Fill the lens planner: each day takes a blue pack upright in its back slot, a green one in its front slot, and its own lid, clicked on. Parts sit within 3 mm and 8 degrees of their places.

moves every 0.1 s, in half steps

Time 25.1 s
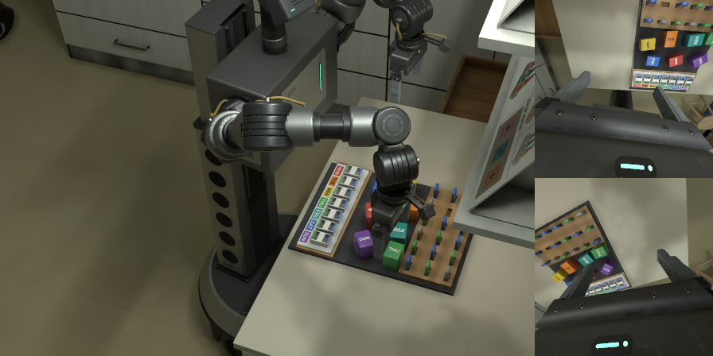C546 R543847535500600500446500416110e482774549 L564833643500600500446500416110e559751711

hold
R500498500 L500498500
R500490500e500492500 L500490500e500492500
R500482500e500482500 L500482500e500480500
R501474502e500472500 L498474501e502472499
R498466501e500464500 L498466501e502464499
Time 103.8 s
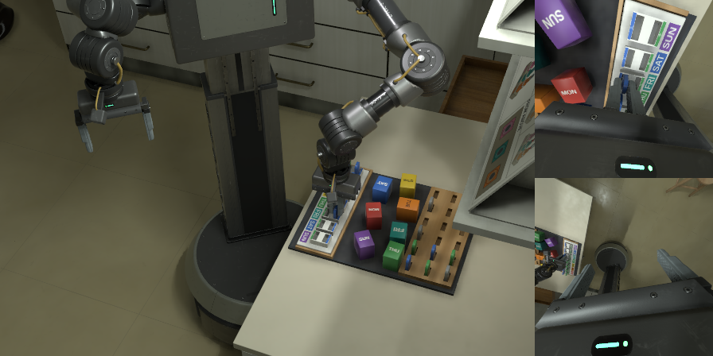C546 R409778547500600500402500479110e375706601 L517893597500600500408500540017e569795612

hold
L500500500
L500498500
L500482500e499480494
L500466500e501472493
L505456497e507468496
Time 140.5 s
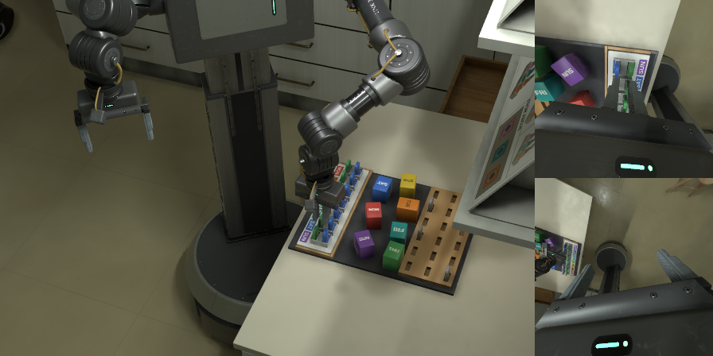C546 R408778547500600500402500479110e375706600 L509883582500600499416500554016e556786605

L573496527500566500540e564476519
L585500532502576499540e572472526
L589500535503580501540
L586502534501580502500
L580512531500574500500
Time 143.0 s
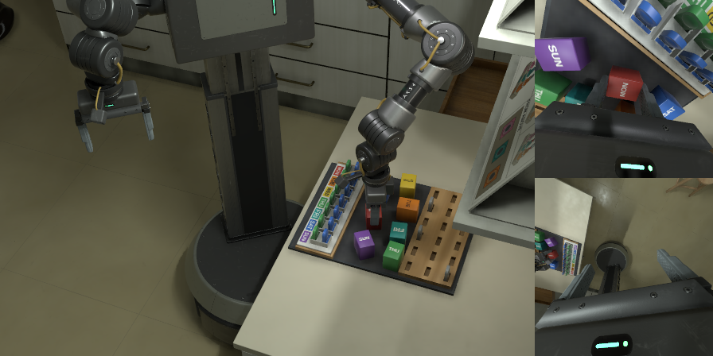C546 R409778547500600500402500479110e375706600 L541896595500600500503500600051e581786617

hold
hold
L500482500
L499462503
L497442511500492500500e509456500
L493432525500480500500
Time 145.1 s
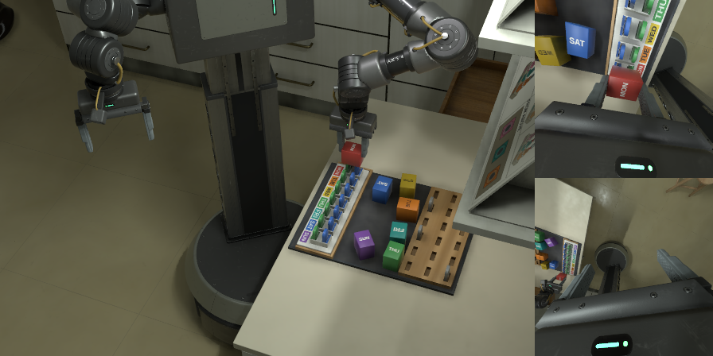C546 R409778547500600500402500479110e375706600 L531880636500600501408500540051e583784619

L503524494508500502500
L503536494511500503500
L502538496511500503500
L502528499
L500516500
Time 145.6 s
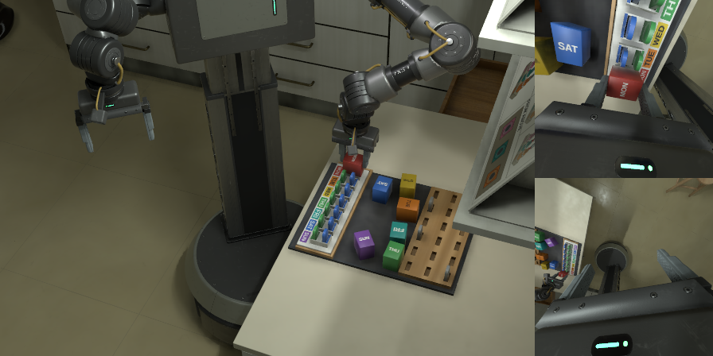C546 R409778547500600500402500479110e375706600 L531888634498600508408495539051e586789622

L496506505500500500500
L495502507
L497504506
L498506505497500499500
L498514504490500499500
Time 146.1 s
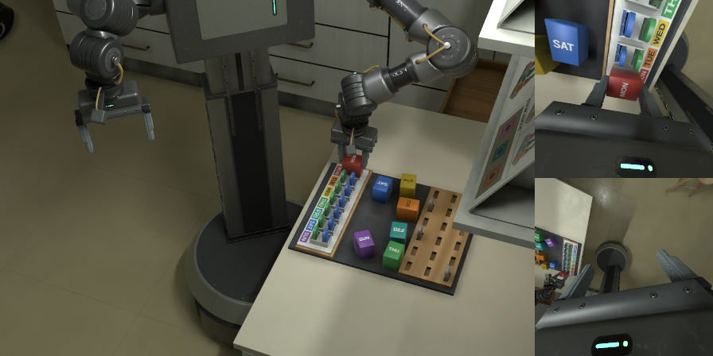C546 R409778547500600500402500479110e375706600 L531890635499600506408497539051e585791622

L499520503486500499500
L499522503490500499500
L500520500
L500516500
hold
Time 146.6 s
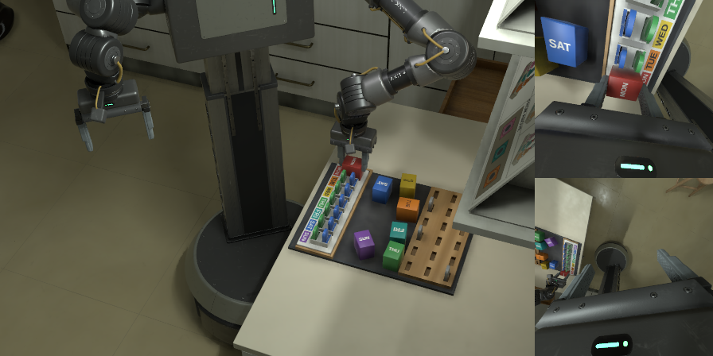C546 R408778548500600500402500479110e375706600 L531893636500600500408500539051e585795623

L500514500500500500500
hold
L500512500
L500504500
L500496500
L500494500
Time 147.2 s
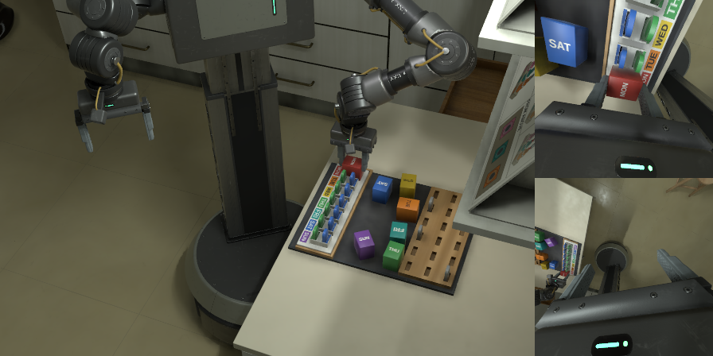C546 R409778547500600500402500479110e375706601 L531893636500600500408500539051e585795623

hold
hold
hold
L499500498
L499504498498500501510
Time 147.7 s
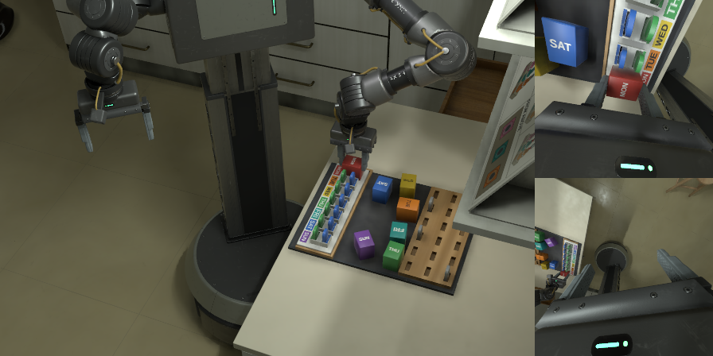C546 R409778547500600500402500479110e375706601 L531892636500600501408500539051e585795623

hold
hold
hold
L501498502
L501482502e494480490
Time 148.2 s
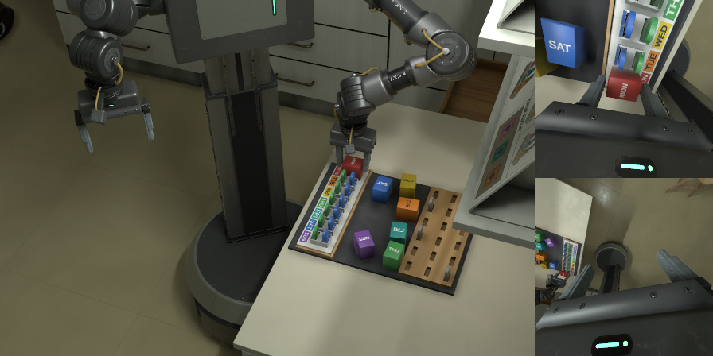C546 R408778547500600500402500479110e375706600 L531892635500600500408500539061e585795623

L500466500
L502456496
L510456490
L528468468502498499500
L546484447502496499500
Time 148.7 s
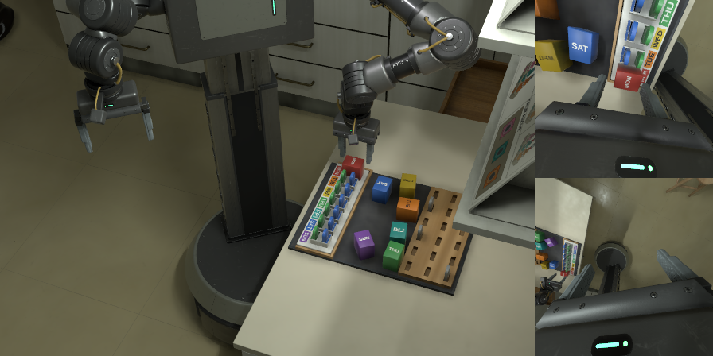C546 R408778547500600500402500479110e375706600 L534882632500600500408500539061e587785622

L561496429500494500500
L569500419500494500500
L572500413500492500500e534474531
L572504416500492500500e525480523
L566516419498494501500e512496514
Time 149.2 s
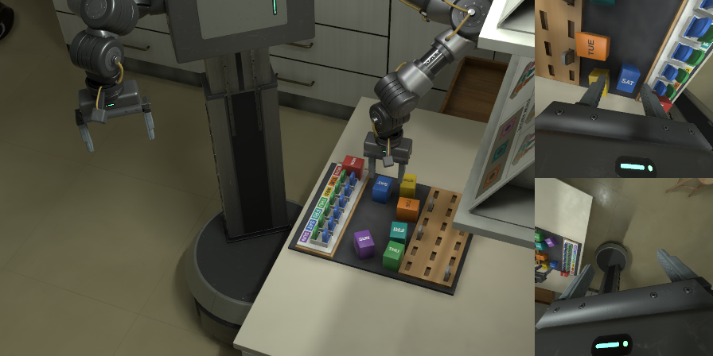C546 R409778547500600500402500479110e375706600 L552882611500600501406500533061e598778631

L560528427497494499500e502508503
L547530448
L528526468
L511514487500498500500
L502504496
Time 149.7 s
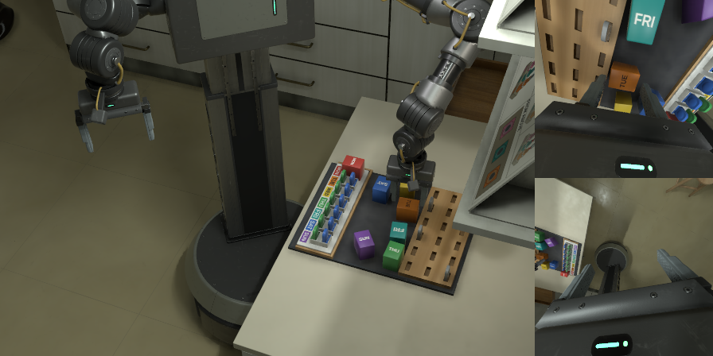C546 R409778547500600500402500479110e375706600 L563889598500600500405500530061e597781631

hold
hold
hold
hold
L500508500
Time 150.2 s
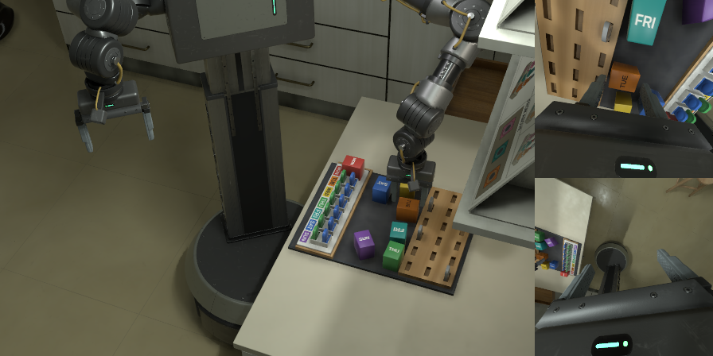C546 R409778547500600500402500479110e375706600 L563889598500600500404500530061e598781631

L500518500
L498526501
L500528500
L500522500
L500512500
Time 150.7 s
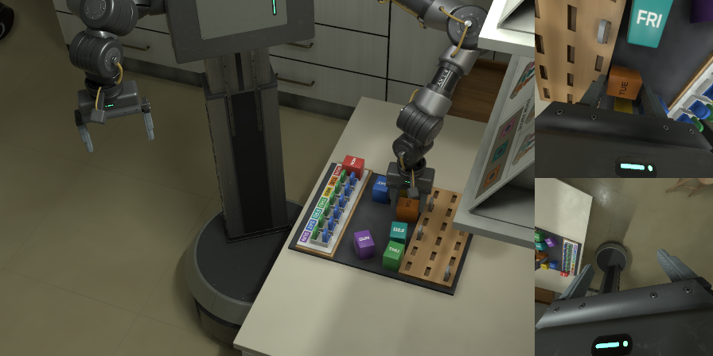C546 R409778547500600500402500479110e375706600 L562894598500600500405500530061e596785631

L501506502
hold
hold
L500500500500500500479
hold
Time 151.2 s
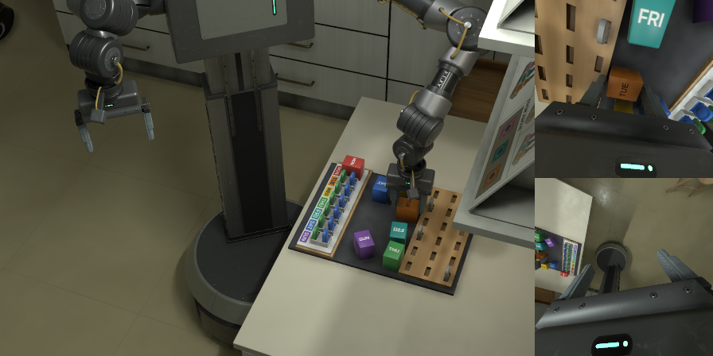C546 R409778547500600500402500479110e375706600 L563896598500600500404500530060e596786631

hold
hold
hold
hold
L498482501500500500490
L497462502
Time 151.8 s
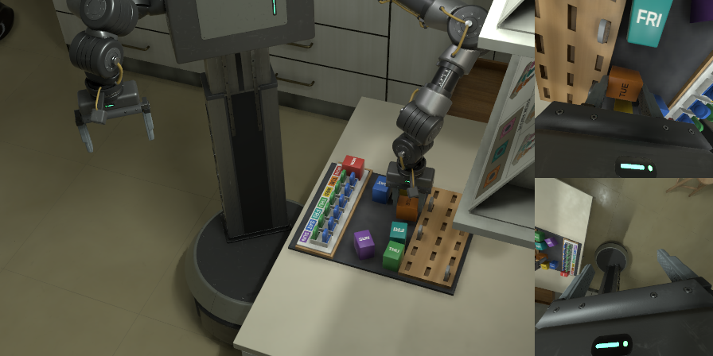C546 R409778547500600500402500479110e375706600 L562893598500600500405500530051e596785631

L491442508500502500500e511456503
L479430516
L465440527500502500500
L453458538502504499500
L442478544502506499500
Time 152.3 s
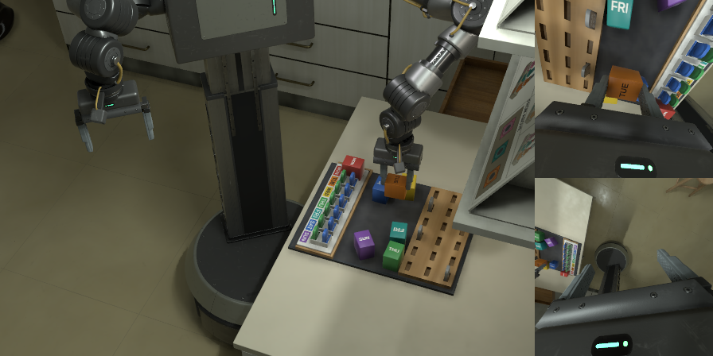C546 R409778547500600500402500479110e375706600 L554879605500600500405500532051e598776631

L436494550500506500500
L433500552500506500500
L435500551
L435500551501504502500e456510463
L436500550501506502500
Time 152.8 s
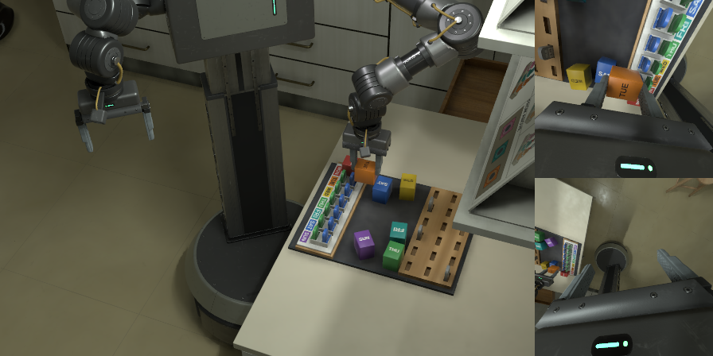C546 R409778547500600500402500479110e375706600 L536878619500600499407500537051e590778623

L444500543500506500500
L455502535502504499500
L470504524
L483506514501502502500
L492504507
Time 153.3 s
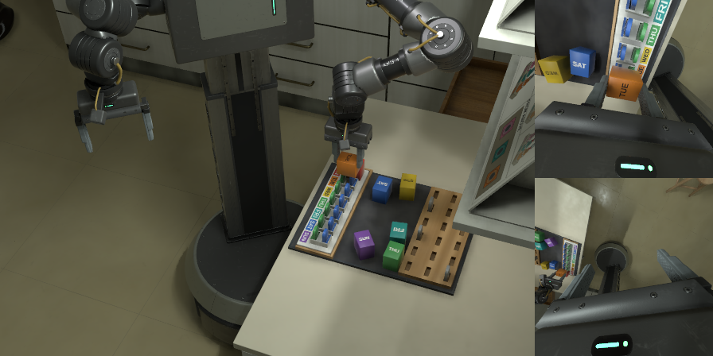C546 R408778547500600500402500479110e375706600 L527879626500600500408500540051e580782616

hold
L500500500
hold
L500502500
L501510497504500500500
L502520496510500501500
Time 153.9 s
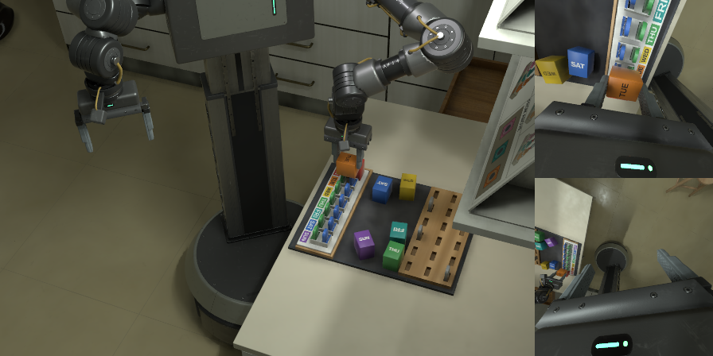C546 R408778547500600500402500479110e375706600 L527880626500600502408499540051e580783616

L502532496511500503500
L502538496511500503500
L501530497
L500516500
L496508505
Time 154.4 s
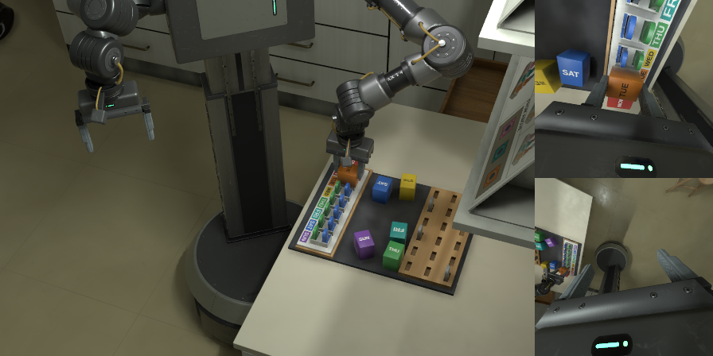C546 R409778547500600500402500479110e375706600 L527888625498600509408495539051e581789618

L496504509
L497502506
L498506504497500499500
L498514504490500499500
L499520503486500499500
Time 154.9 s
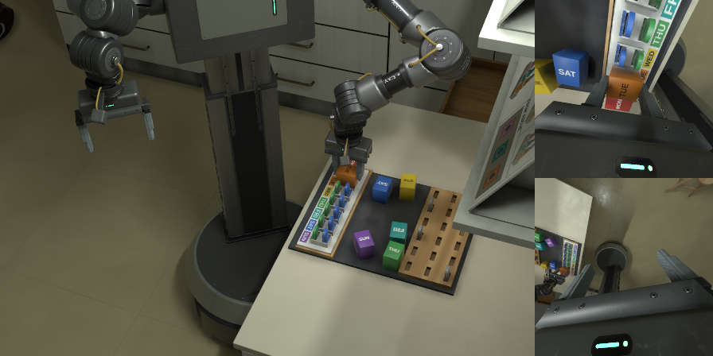C546 R409778547500600500402500479110e375706600 L527890626500600505408498539051e580791618

L500522500490500499500
L501520502
L500512500
L500512500
hold
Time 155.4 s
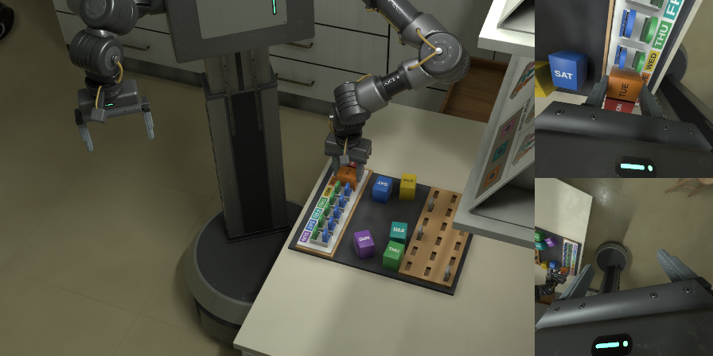C546 R409778548500600500402500479110e375706600 L527893626500600500408500539051e580794619

hold
L500504500
L500496500
L500494500
hold
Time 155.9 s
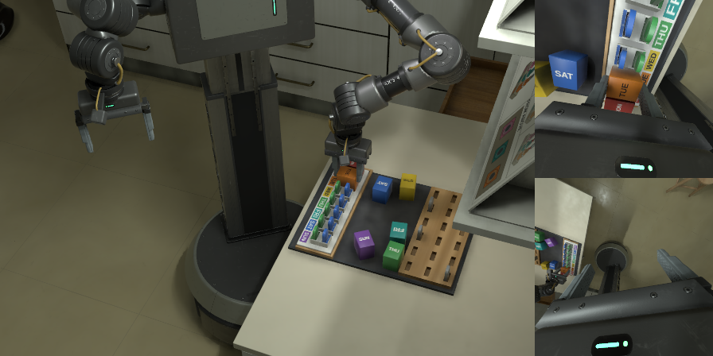C546 R409778547500600500402500479110e375706601 L527892626500600500408500540051e580794619

hold
hold
hold
L500500500
L500502500498500501510e497498499
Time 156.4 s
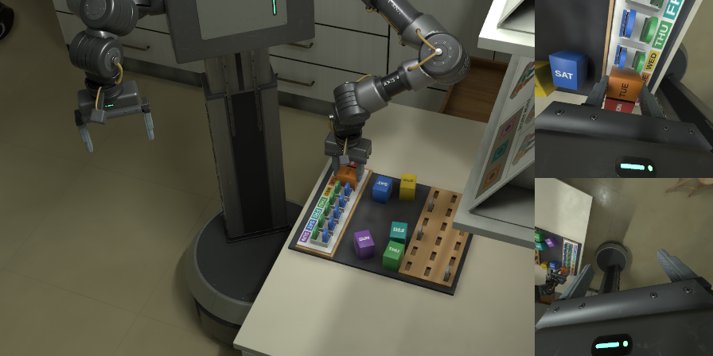C546 R409778547500600500402500479110e375706601 L527893626500600500408500539051e580793619

L500502500
hold
hold
L500498500
L500484500
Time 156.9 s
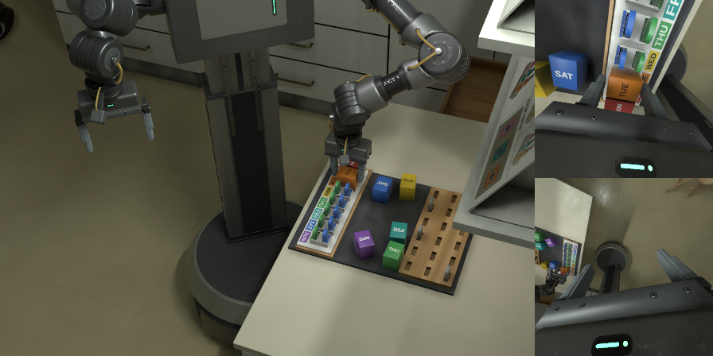C546 R409778547500600500402500479110e375706600 L527892626500600500408500539061e580793618

L500466500
L503456501500504500500
L509454500502510499500
L523468496502524499500
L540486493500542500500
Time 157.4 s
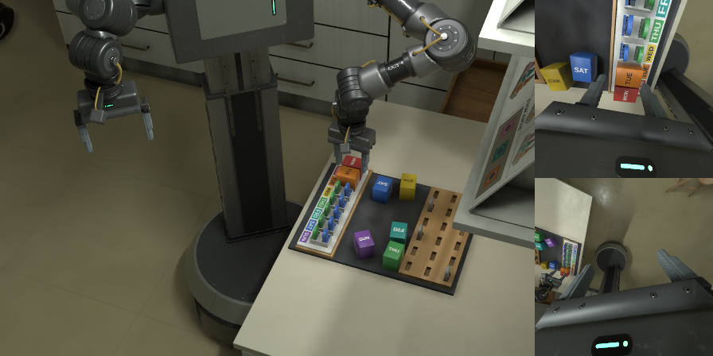C546 R408778547500600500402500479110e375706600 L530882625500600500414500552061e583785618

L559496490500560500500
L570498486500572500500e560480549
L576500484500578500500e557478552
L574500485500578500500e553480553
L573500486500580500500e550478552
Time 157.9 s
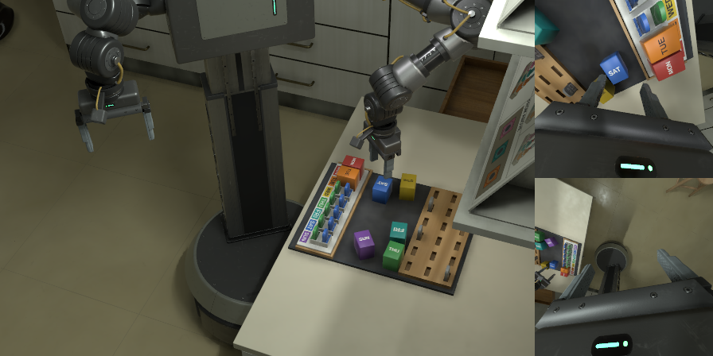C546 R409778547500600500402500479110e375706600 L549882622500600500466500594061e598780631

L572504485498578501500e544486553
L566516486500570500500e540512553
L559528490500560500500
L542530492500542500500
L525526495499526498500
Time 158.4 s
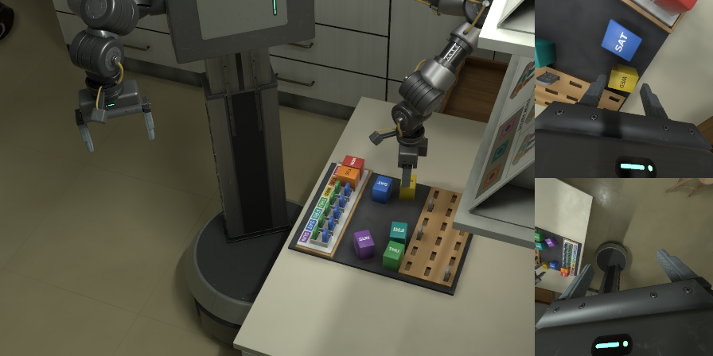C546 R409778547500600500402500479110e375706601 L564887619500600500517500599061e607781643

L510514497499514498500
hold
hold
hold
L500508500
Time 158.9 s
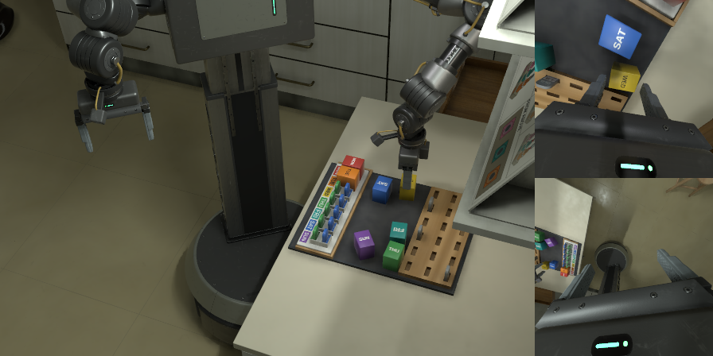C546 R409778547500600500402500479110e375706601 L565889618500600500523500597061e607782643

L500518500
L500526500
L499526498
L498520501
L500514500
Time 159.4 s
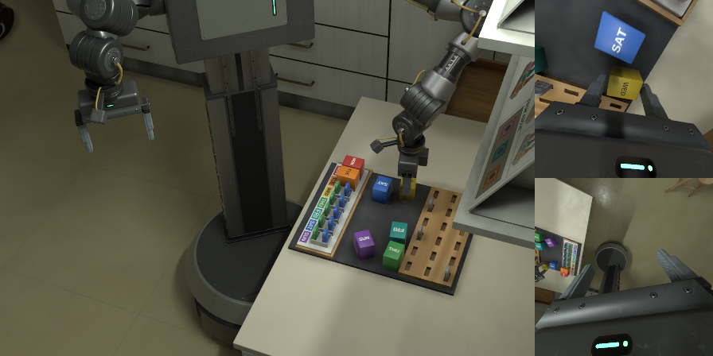C546 R409778547500600500402500479110e375706601 L565895618500600500523500597061e605786643

hold
hold
hold
L500500500500500500479
hold
hold
